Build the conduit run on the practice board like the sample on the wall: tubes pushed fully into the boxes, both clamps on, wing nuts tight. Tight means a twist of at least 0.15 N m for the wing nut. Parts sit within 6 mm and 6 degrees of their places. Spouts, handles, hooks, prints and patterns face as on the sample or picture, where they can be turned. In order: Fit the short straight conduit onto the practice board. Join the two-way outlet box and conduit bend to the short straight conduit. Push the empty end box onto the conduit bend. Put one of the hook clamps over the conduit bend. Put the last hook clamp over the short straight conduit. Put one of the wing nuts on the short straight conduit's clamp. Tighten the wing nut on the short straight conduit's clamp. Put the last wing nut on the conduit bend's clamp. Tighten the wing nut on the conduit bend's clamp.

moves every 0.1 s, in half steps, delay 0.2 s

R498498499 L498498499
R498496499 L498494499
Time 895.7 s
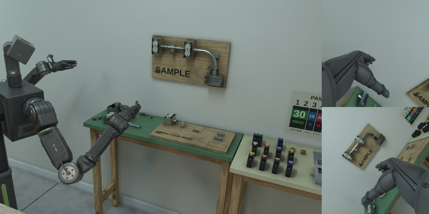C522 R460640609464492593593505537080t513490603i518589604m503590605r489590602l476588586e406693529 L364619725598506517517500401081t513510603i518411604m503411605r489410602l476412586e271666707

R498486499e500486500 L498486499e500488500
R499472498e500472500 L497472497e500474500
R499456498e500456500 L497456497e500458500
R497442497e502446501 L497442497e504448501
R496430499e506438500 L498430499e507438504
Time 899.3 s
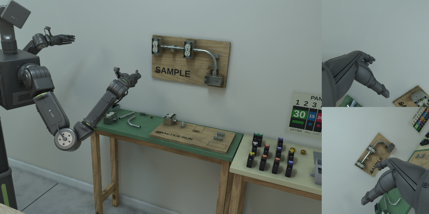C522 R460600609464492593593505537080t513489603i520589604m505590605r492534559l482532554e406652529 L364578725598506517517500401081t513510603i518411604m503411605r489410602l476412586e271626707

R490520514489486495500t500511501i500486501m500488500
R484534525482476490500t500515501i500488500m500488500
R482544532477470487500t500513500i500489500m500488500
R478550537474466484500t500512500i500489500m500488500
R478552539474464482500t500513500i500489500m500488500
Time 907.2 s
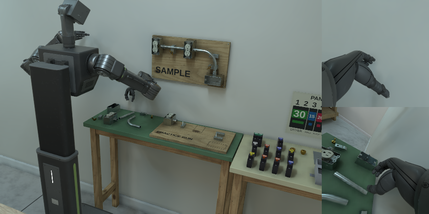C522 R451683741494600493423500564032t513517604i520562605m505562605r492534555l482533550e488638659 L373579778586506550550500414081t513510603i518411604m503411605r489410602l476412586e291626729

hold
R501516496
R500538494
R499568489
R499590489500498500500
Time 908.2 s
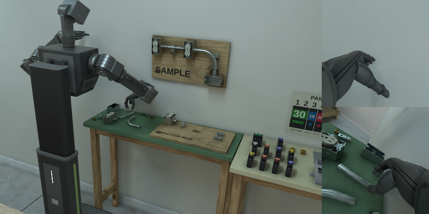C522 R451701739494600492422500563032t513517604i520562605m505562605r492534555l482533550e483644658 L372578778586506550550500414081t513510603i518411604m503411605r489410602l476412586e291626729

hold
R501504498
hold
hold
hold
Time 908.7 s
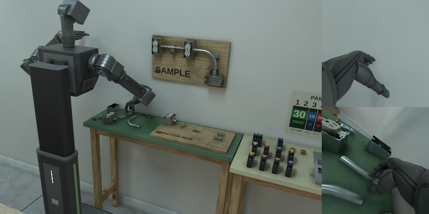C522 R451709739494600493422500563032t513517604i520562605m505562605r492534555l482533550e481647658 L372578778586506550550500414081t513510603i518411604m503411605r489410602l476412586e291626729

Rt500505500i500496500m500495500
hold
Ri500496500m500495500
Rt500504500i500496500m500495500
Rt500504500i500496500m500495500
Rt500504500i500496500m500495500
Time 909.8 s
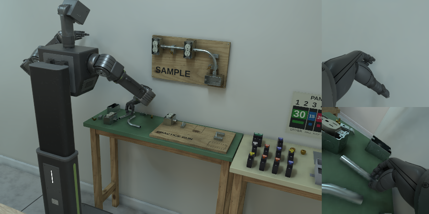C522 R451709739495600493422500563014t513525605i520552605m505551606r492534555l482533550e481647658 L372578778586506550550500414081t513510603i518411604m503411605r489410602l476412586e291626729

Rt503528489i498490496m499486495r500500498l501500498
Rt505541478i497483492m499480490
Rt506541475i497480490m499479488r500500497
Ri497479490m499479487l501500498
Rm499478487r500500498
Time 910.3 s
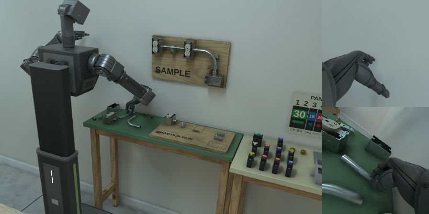C522 R451709739495600493422500563010t513528604i519551605m504550605r492534554l482533548e481647658 L372578778586506550550500414081t513510603i518411604m503411605r489410602l476412586e291626729

Rt504539476i500477489r500500498l500500498
Rr500500498l500500498
hold
Rt502539475m498480488r500500498l500501498
Ri499478489l501499500
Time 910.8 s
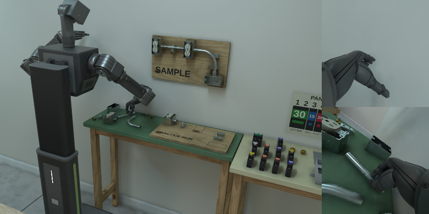C522 R451709739495600493422500563010t516528604i518552605m506549605r492534551l482533545e481647658 L372578778586506550550500414081t513510603i518411604m503411605r489410602l476412586e291626729

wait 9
R499480498
R499458498
R501420498
R503392497
R511372493502502501500e545452490
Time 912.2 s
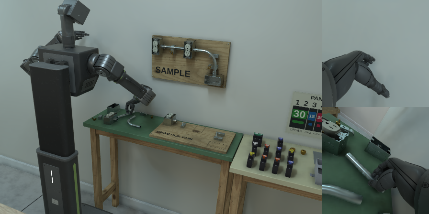C522 R451707739495600493422500563009t516528604i517552605m505549605r492534549l483532545e481646658 L372578778586506550550500414081t513510603i518411604m503411605r489410602l476412586e291626729

R524374484500506500500
R555404469500516500500
R588442451499526502500
R615474438499536502500
R625492431499538502500
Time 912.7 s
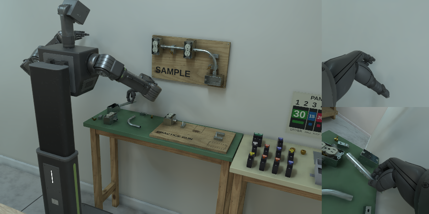C522 R454684737495600494424500565009t516528604i517552605m505549605r492534549l483532545e490638654 L372578778586506550550500414081t513510603i518411604m503411605r489410602l476412586e291626729

R629498430500540500500
R629500430500538500500
R629498430498540499500
R627498432498538499500
R627498432498540499500
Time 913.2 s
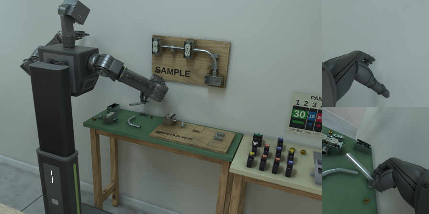C522 R478681725492600495444499583009t516528604i517552605m505549605r492534549l483532545e499631635 L373578778586506550550500414081t513510603i518411604m503411605r489410602l476412586e291626729

R628500430500538500500e515454436
R628498430500540500500
R628498430501540498500
R627498432501540498500
R627498432501538498500
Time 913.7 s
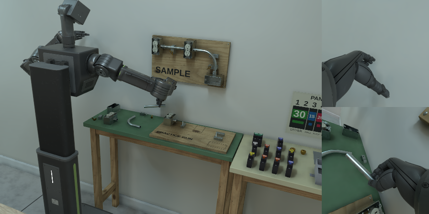C522 R507681710491600497471500596009t516528604i517552605m505549605r492534549l483532545e502621618 L373578778586506550550500414081t513510603i518411604m503411605r489410602l476412586e291626729

R627498432500538500500
R627498432500540500500
R627498432498540499500
R625502431499540498500
R620514434499538498500
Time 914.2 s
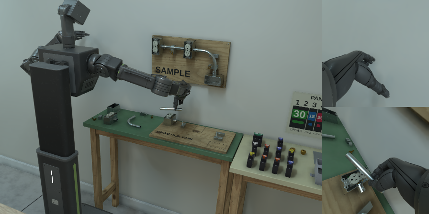C522 R530681698490600500495499600009t516528604i517552605m505549605r492534549l483532545e503617613 L373578778586506550550500414081t513510603i518411604m503411605r489410602l476412586e291626729

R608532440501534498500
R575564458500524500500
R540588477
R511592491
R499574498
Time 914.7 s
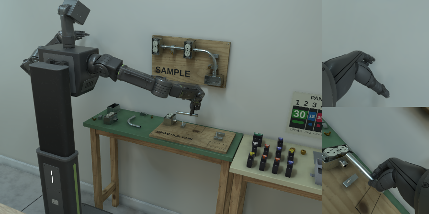C522 R554686685491600503520499598009t516528604i517552605m505549605r492534549l483532545e502620615 L373578778586506550550500414081t513510603i518411604m503411605r489410602l476412586e291626729

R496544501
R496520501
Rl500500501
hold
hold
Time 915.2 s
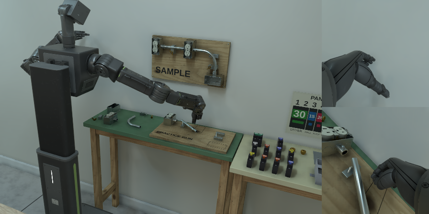C522 R556699684491600502522500598000t513544598i517547603m504534597r492534549l483532545e500629622 L373578778586506550550500414081t513510603i518411604m503411605r489410602l476412586e291626729

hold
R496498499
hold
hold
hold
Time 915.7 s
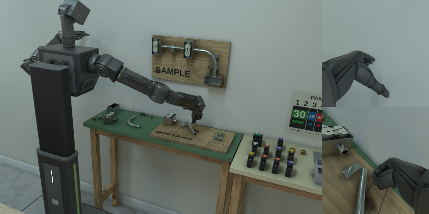C522 R556700684491600502522500598000t513544598i517547603m504534596r492534549l482532546e500629622 L373578778586506550550500414081t513510603i518411604m503411605r489410602l476412586e291626729

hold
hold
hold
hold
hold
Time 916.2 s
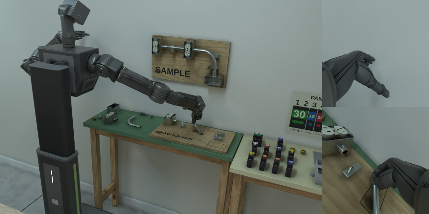C522 R556700684491600502522500598000t513544597i517547603m504534596r492534549l482532546e500629622 L373578778586506550550500414081t513510603i518411604m503411605r489410602l476412586e291626729

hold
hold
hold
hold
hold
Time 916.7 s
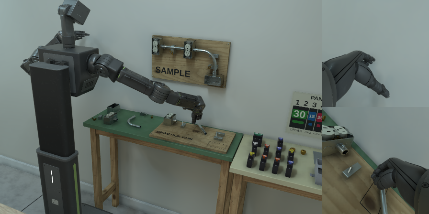C522 R556700684491600502522500598000t513544597i517547603m504534596r492534549l482532546e500629622 L373578778586506550550500414081t513510603i518411604m503411605r489410602l476412586e291626729

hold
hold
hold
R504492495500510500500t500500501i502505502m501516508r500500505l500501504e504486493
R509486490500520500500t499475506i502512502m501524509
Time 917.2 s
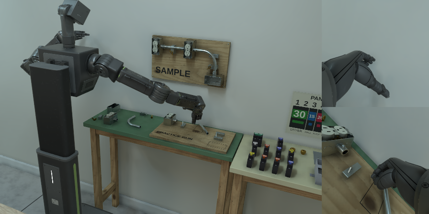C522 R556700684491600502522500598000t513544597i517547603m504534596r492534549l482532546e500629622 L373578778586506550550500414081t513510603i518411604m503411605r489410602l476412586e291626729

R515482486501532498500t498472506i502515502m500522508
R518486482501540498500i501510501m500519504
R518490480501544498500r500500501
R521492479500546500500r500500501
R521494479500548500500t501499501i500500499
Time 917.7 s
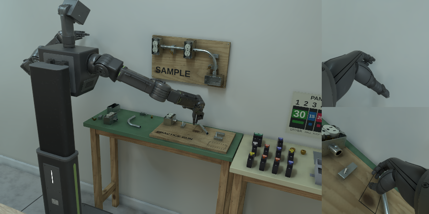C522 R558698682492600503536500593025t512521603i520561606m505557605r492534554l482533550e501625618 L373578778586506550550500414081t513510603i518411604m503411605r489410602l476412586e291626729

R523494480500548500500
R521496479500548500500
R523496480500548500500
R521496479500548500500
R523496480500548500500
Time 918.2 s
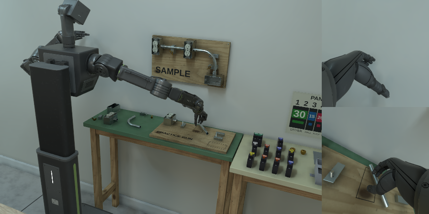C522 R563697679493600505564500577032t513517604i520562605m505562605r492533555l482533550e502620614 L373578778586506550550500414081t513510603i518411604m503411605r489410602l476412586e291626729

R521496479501548498500
R522496482501548498500
R520498481501548498500
R523496480500548500500
R523496480500546500500
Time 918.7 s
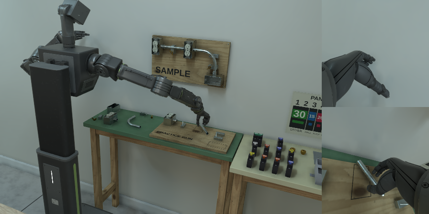C522 R568697675495600507586501551032t513517605i520562605m505562605r492533555l482533550e502618613 L373578778586506550550500414081t513510603i518411604m503411605r489410602l476412586e291626729

R520496481501542498500
R514498488501530498500
hold
hold
hold
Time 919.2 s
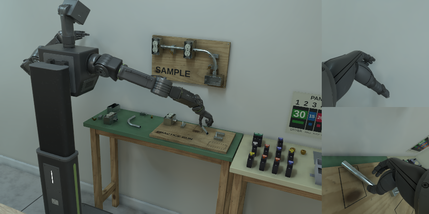C522 R573697671498600508597500523032t513517605i520562605m505562605r492533555l482533550e502619614 L373578778586506550550500414081t513510603i518411604m503411605r489410602l476412586e291626729

hold
hold
hold
R496498499
R494498500
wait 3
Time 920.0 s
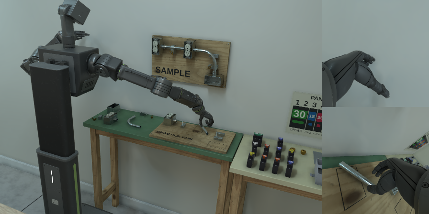C522 R573697671498600508598500521032t513517605i520562605m505562605r492533555l482533550e502619615 L373578778586506550550500414081t513510603i518411604m503411605r489410602l476412586e291626729

hold
R499514498
R501530498
R499542498
R498542499
R498528499500502500500
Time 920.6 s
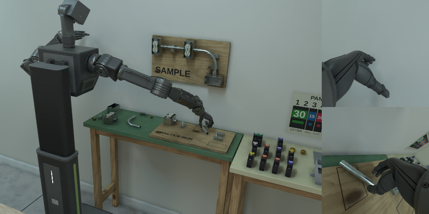C522 R573700671498600508598500521032t513517605i520562605m505562605r492533555l482533550e502621615 L373578778586506550550500414081t513510603i518411604m503411605r489410602l476412586e291626729

hold
hold
hold
hold
Rt500505500i500496500m501495500
hold
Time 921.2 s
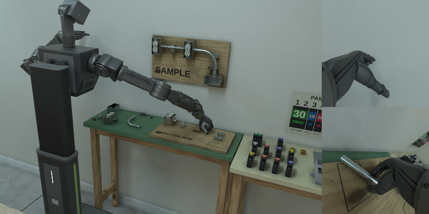C522 R573704671498600508598500520032t513517605i520562605m505562605r492533555l482533550e501625618 L373578778586506550550500414081t513510603i518411604m503411605r489410602l476412586e291626729

Rt500505500m500495500
Rt500505500i500496500m500495500
Rt500504500m500495500
Rt500504500i500496500m500495500
Rt500504500i500496500m500495500
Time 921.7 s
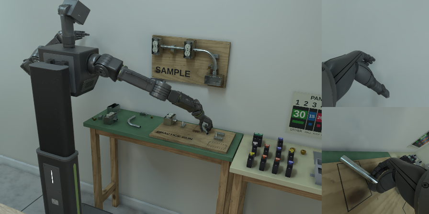C522 R573704671498600508598500520020t513523605i520557605m505555605r492533555l482533550e501625618 L373578778586506550550500414081t513510603i518411604m503411605r489410602l476412586e291626729

Rt500505500i500496500m500495500
Rt499500500i500496501m500500499
Ri500498500m500500499
R499500498t501514495i499495498m499493497r500500499l500500499
Rt503527489i498490496m499487495r500500498l500500498
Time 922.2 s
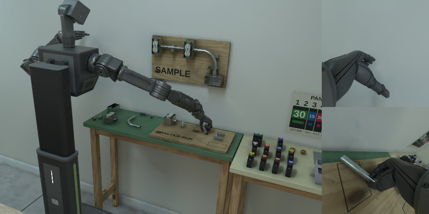C522 R573704671498600508598500520015t513524605i520552606m506552605r492533555l482533550e501625618 L373578778586506550550500414081t513510603i518411604m503411605r489410602l476412586e291626729

Rt505535483i498486494m499483492
Ri498485494r500500497l501500498
Rt504532484m498483491l501500498
Rr500500498
Rr500500498l500500498
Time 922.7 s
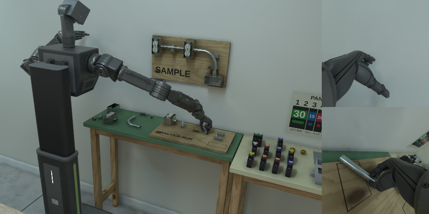C522 R573704671498600508598500520010t514528604i521551605m509551605r492533552l482533548e501625618 L373578778586506550550500414081t513510603i518411604m503411605r489410602l476412586e291626729

hold
Rm495483491r500500498l500500498
hold
Ri497486494r500501498l501499500
Rm495485493
Rl501499501
Rm497484492
Rt505531484
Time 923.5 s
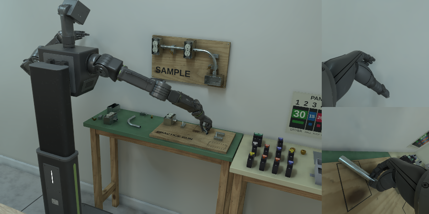C522 R573704671498600508598500520010t513528604i521551605m507551605r492534549l483533545e501625618 L373578778586506550550500414081t513510603i518411604m503411605r489410602l476412586e291626729

hold
hold
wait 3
R493488502500494500500
R488478507500486500500
R482472511500474500500
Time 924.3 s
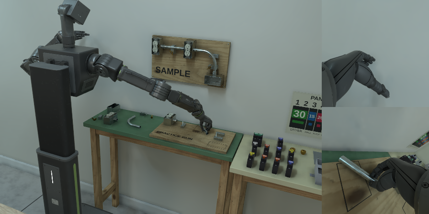C522 R573704671498600508598500520010t513528604i521551605m508551606r492534548l483532545e501625618 L373578778586506550550500414081t513510603i518411604m503411605r489410602l476412586e291626729

R475474515500466500500
R471480519500460500500
R469486520500456500500
R468490522500456500500
R468492524502454501500
